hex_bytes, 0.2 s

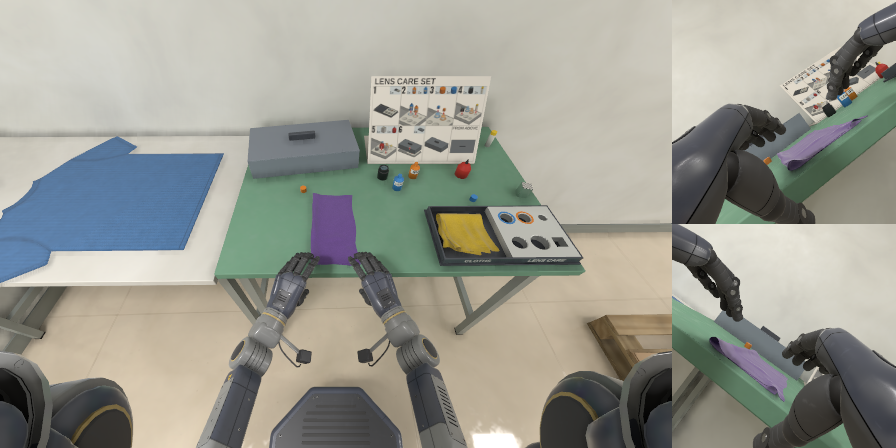R 60 640 328, -34 60 72, -26 -80 54, 89, tips 15 -5 124, 21 99 125, 4 99 125, -13 99 122, -27 97 106. L -70 638 326, 32 60 73, -24 80 -55, 89, tips 15 6 125, 21 -99 125, 4 -99 126, -13 -99 122, -27 -97 106. Base. Head 0 52. Camera 1499, 0 78 62, 100 0 0

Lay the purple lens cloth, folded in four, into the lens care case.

7F47968D87C98077FF1418008008008008008008008008008008008008008008007E88588E283F81480C11C800800800800800800800800800800800800800800800800800800800800
